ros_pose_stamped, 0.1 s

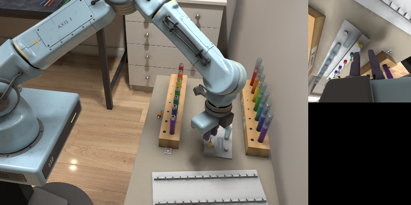R 628 75 73, -1 0 -100, -67 -74 1, 19. Camera 546 -500 684, -11 74 -67, 99 15 1
pose: {position: {x: 0.6280, y: 0.0751, z: 0.0729}, orientation: {x: 0.932, y: -0.362, z: -0.002, w: 0.003}}
gripper: {position: 0.0194}

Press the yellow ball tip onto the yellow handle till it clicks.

pose: {position: {x: 0.6288, y: 0.0763, z: 0.0669}, orientation: {x: 0.932, y: -0.362, z: -0.002, w: 0.003}}
